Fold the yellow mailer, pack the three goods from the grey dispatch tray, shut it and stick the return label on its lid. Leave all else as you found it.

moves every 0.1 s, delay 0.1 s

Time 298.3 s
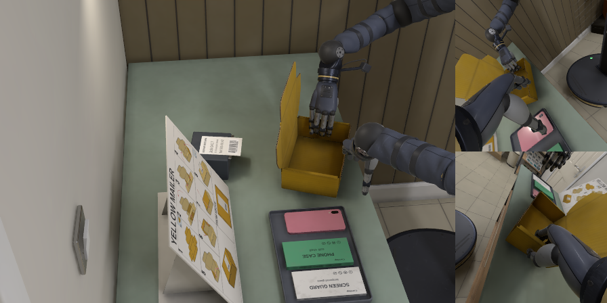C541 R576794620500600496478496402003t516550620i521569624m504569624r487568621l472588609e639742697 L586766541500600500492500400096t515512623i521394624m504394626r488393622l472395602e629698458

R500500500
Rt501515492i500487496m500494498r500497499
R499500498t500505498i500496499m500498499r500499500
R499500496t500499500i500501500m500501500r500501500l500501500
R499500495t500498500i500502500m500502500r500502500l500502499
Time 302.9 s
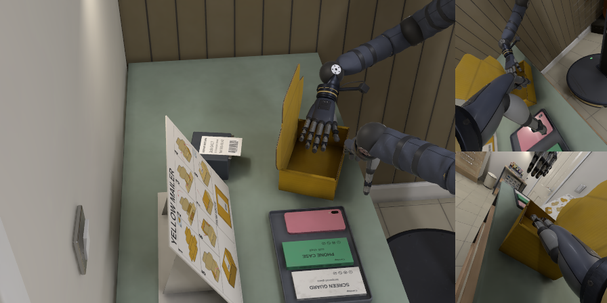C541 R572802609490593464473463411029t556604574i527643597m505654602r483645598l460623586e646753689 L587766541500600500492500400096t515512623i521394624m504394626r488393622l472395602e629698459

R502498502t499500501
R501490501
R500480501500500501500t499500501e497491510
R500465502505500499500t501500500
R502454505510500497500
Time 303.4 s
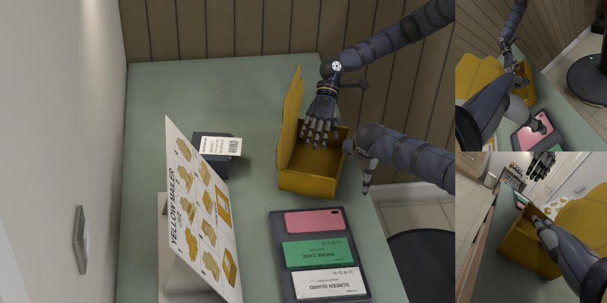C541 R572798610490593465473463411029t554604575i527643597m505654602r483645598l460623585e646751691 L586766541500600500492500400096t515512623i521394624m504394626r488393622l472395602e629698458

R502448506513500497500t501500499
R502452507513500497500t500500499
R501470504508500497500t501500500
Rt500501500
R501499500
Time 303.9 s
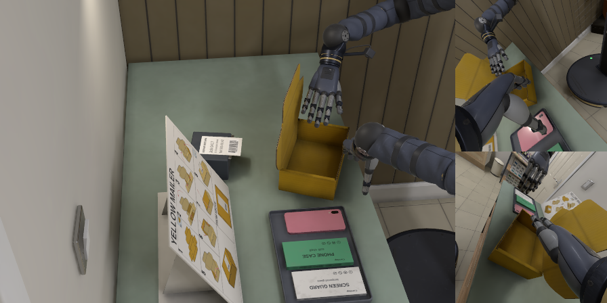C541 R573775613494598483471482406030t556604574i527643597m505654602r483645598l460623585e637739699 L586766541500600500492500400096t515512623i521394624m504394626r488393622l472395602e629698458

hold
Rt500500501m500502498r500501498
Rt510492504i499495505m500499500
Rt521470519i498488512m499490509r501496504l501500500
Rt514441536i496473522m499470519r502485514l504495506
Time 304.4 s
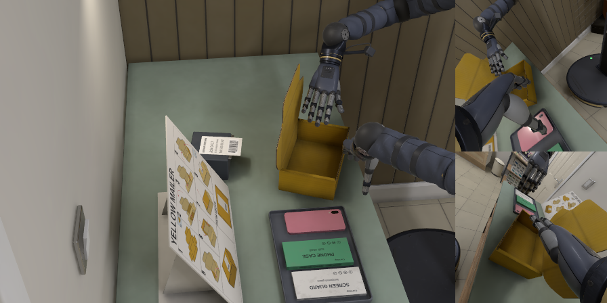C541 R573775613495598483471483406032t562599577i526641600m505652604r482646597l460623585e637738699 L586766541500600500492500400096t515512623i521394624m504394626r488393622l472395602e629698458

Rt483417545i496473520m499464518r504475519l507489512
Rt446413533i497480513m500466511r504470518l509488512
Rt444439515i498485507r503483510l508488510
Rt466467500m500491501r501485506l505492506
Rt488487497
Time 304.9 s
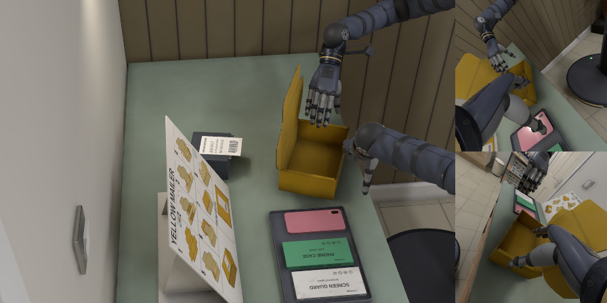C541 R573775613495598483471482406096t525495625i521609623m504609625r487614619l470608600e637738699 L586766541500600500492500400096t515512623i521394624m504394626r488393622l472395602e629698458

Rt493495498
hold
hold
hold
hold
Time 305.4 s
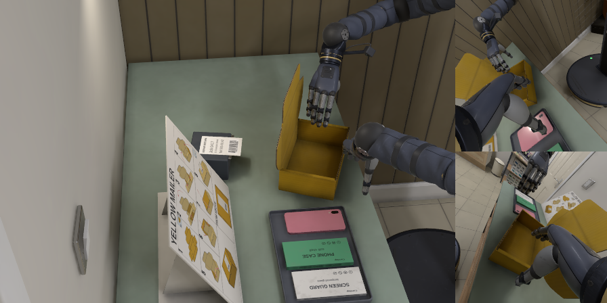C541 R573775613495598483471482406096t515488623i521606624m504607625r487607622l472605602e637738699 L586766541500600500492500400096t515512623i521394624m504394626r488393622l472395602e629698458

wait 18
Lt501500500
Lt520487503i501493497m500496499r500499499
Lt550458495i503480489m500483496r499492497l499498499
Lt559428477i504472482m500469489r498480491l496496497
Lt535411458i505469476m500462481r496474486l492489492
Lt496422456m500475485r496471479l490482483
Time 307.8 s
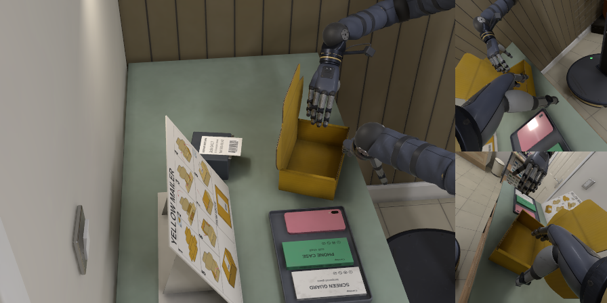C541 R573775613495598483471482406096t515488623i521606624m504607625r487607622l472605602e637738699 L586766541500600500492500400074t574461613i524374614m504370619r486379616l469393601e629698458

Li502488488m501487490r497481484l492486486
Lm501493493
Lt489493497i500497496l498498497
hold
R504496507500507500500 L491507508503502500500l500499499
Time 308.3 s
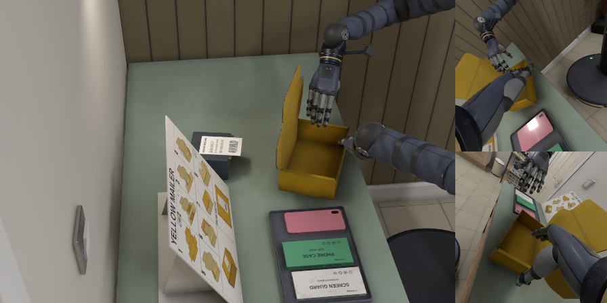C541 R573775613495598483471482406096t515488623i521606624m504607625r487607622l472605602e637738699 L586766541500600500492500400029t558398576i526359601m505347602r483356598l460377586e629698458

R511490516501517500500 L478518520509505499500
R517486523500524500500 L468526529512507497500t500499499e468539520
R519484525500526500500 L465528531513507497500
R518484525500526500500 L465527532514507498500
R518484523500527500500 L467527531514508498500
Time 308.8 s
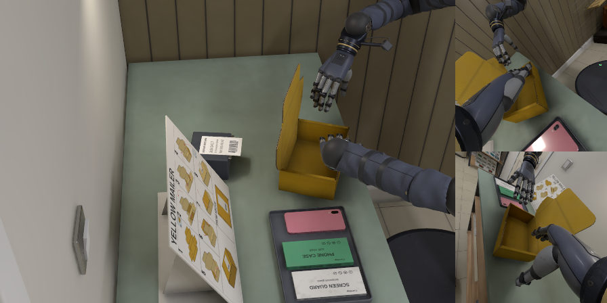C541 R580769623489599486440483422096t515488623i521606624m504607625r487607622l472605602e648737708 L573777554505598518482519403028t556396575i526359601m505347602r483356598l460377585e617713467

R518484523500527500500 L469528528513507499500t501500500
R518484523500527500500 L473529523511506499500
R513488518500520500500 L482530516507504499500
R506494508 L491531509
R501499502500502499500 L497529503t498499500
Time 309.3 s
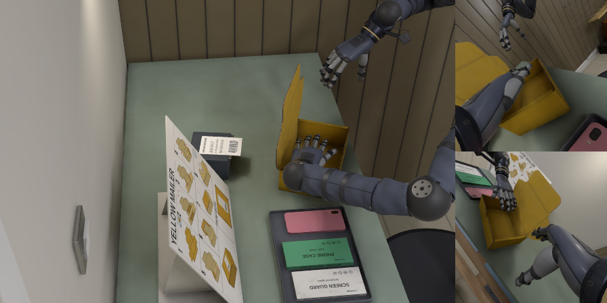C541 R588761634484598491413482454096t515488623i521606624m504607625r487607622l472605602e662736714 L560792567512593536473538412029t557397575i526359601m505347602r483356598l460377585e606732486

L499524500
L499518499e499505506
L500513499t501500500e499502504
L500510500
L501513499
